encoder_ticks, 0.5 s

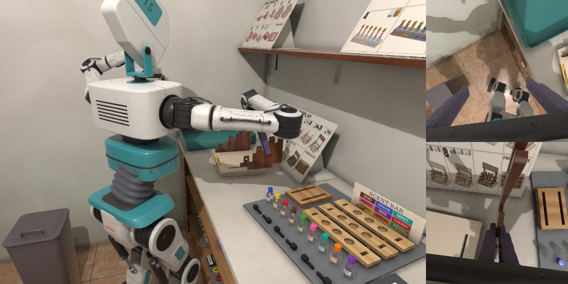R joints 82 69 -80 122 -111 95 -86, 440 -360 943, 25 -23 -94, -69 -73 0, 8. L joints 123 61 -91 116 -62 108 -90, 351 266 1116, 0 0 -100, 50 -86 0, 128. Torso joints 358. Base. Camera -590 -781 1407, 77 53 -36, 57 -82 -1
2977,2837,1141,3438,781,3132,1072,8,3449,2738,1017,3365,1341,3271,1020,128,358,0,0,2048

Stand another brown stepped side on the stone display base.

2960,2598,1134,3372,760,3213,1271,0,3447,2739,1016,3368,1340,3269,1021,128,359,0,0,2048
